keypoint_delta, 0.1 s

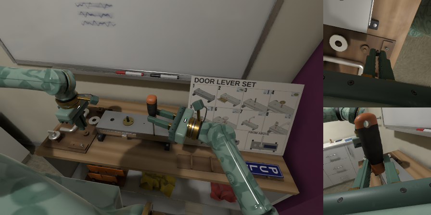R -23 361 339, -92 1 39, 39 -3 92, 27. L -312 470 382, 0 100 -1, -16 -1 -99, 8. Base. Camera 584, 1 69 72, 100 -1 0

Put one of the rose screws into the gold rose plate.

R500500500510499524490500476 L551498522502500508500500492
